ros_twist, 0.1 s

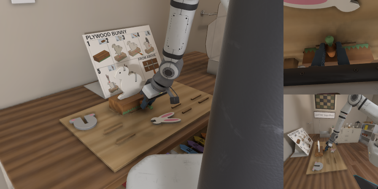R 629 151 38, 39 33 -86, -64 77 0, 22. Camera -153 210 473, 89 -4 -45, -4 -100 1

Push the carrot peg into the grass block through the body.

twist: {linear: {x: 0.014, y: 0.009, z: 0.008}, angular: {x: 0.00, y: 0.00, z: 0.00}}
gripper: {position: 0.000}
